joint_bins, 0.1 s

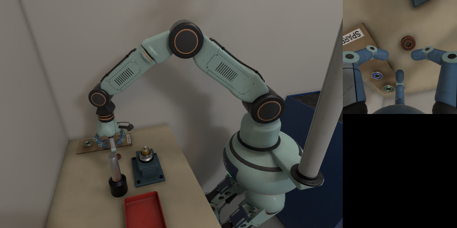R joints 7 38 83 1 51 -53, 557 -72 36, 0 0 -100, 70 72 0, 46, tips 0 -31 132, 27 15 132, -27 15 132. Torso joints 263. Base. Camera 395 576 570, -12 -85 -51, -99 14 0

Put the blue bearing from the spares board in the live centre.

133 134 113 129 137 130 83 128 128 128 128 128 128 128 128 128 128 128 128 128
